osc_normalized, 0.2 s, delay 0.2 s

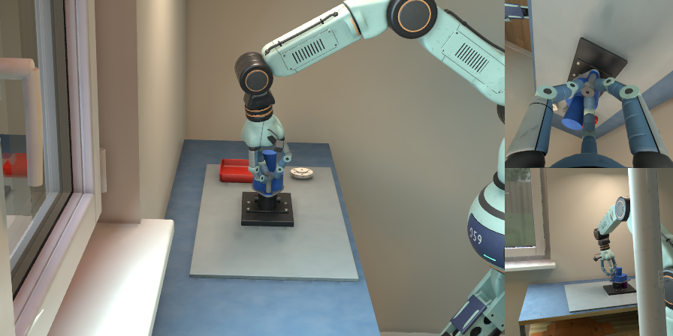R 518 -181 126, -22 -14 -96, 88 -46 -13, 19, tips 0 -18 147, 16 8 147, -14 9 147. Base. Camera 1174 1484 781, -33 -88 -34, -94 34 3

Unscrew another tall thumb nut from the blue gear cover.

[-0.002, -0.001, -0.003, 0.003, 0.001, 0.685, 0.97, 0.000, -0.007, 0.004, 0.011, 0.005, 0.005, -0.010, 0.004, 0.010, 0.000, 0.000, 0.000]
